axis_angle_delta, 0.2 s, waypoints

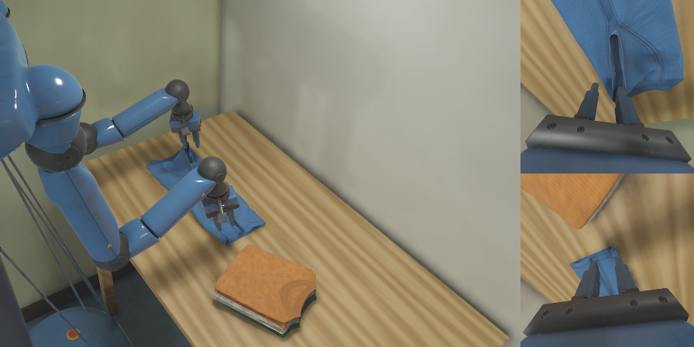R 496 -205 905, 21 2 -98, -94 28 -20, 30. L 616 174 905, 21 0 -98, -77 62 -16, 31. Base. Camera -148 -1115 2016, 49 59 -64, 80 -60 6

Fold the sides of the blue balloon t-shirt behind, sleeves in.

right position: -1.8 -0.6 1.2; rotation: 0.04 -0.82 -0.58 6.6; gripper: 3.2
left position: -0.7 1.0 1.2; rotation: 0.03 -0.90 -0.44 4.1
base: 0.0 0.0 0.0
